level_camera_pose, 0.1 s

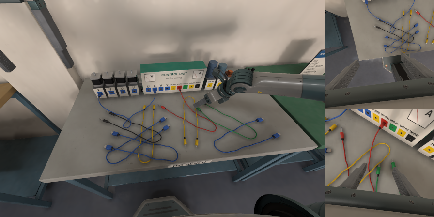R 217 518 497, -27 86 42, 84 1 54, 80. L -302 167 289, 0 100 0, 99 0 12, 128. Base. Camera 590, 0 75 66, 100 0 0
R554630374473586542584501554080 L425542322500600500599500512128 B500500500

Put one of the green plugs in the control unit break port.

R555632373473587542584500554040
